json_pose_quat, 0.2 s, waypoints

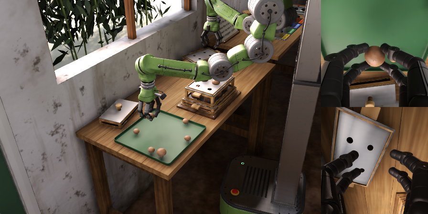R 429 -396 131, 0 0 -100, -96 26 0, 54, tips 18 -35 147, 18 35 147, -18 35 147, -18 -35 147. L 519 375 88, 1 1 -100, 26 96 1, 18, tips 19 17 146, 18 -17 146, -18 -15 146, -18 17 146. Base. Camera -38 1559 960, 33 -78 -54, -93 -36 -5
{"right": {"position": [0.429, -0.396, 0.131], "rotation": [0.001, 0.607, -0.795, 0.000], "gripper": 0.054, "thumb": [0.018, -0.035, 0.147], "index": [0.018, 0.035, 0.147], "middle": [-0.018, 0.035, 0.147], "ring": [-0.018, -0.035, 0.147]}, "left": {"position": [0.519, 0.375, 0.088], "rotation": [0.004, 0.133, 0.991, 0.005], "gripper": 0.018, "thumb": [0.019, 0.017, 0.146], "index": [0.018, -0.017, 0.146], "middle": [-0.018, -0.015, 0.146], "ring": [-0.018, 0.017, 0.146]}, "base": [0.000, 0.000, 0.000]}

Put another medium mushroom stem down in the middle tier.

{"right": {"index": [0.018, 0.034, 0.147], "ring": [-0.018, -0.036, 0.147]}, "left": {"position": [0.495, 0.326, 0.103], "rotation": [0.000, 0.134, 0.991, 0.001], "gripper": 0.004, "thumb": [0.019, 0.014, 0.145], "index": [0.018, -0.011, 0.144], "middle": [-0.018, -0.009, 0.144], "ring": [-0.018, 0.011, 0.144]}}
